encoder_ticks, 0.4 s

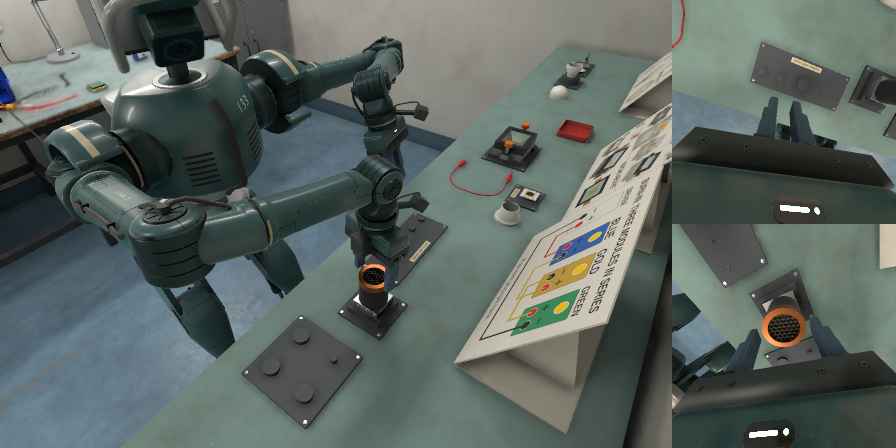R joints 99 7 -98 82 -80 85 -4, 457 36 115, 0 0 -100, 98 -20 0, 69. L joints 92 76 -78 141 -98 93 72, 353 272 158, 34 5 -94, 14 -99 0, 18. Torso joints 325. Base. Camera 728 -381 671, -49 57 -66, 77 63 -3
3178,2126,935,2985,1136,3012,2001,69,3092,2910,1161,3652,932,3102,2867,18,325,0,0,2048

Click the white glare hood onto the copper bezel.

3219,2229,958,3103,1156,3017,2134,69,3081,2922,1156,3626,918,3089,2838,58,325,0,0,2048
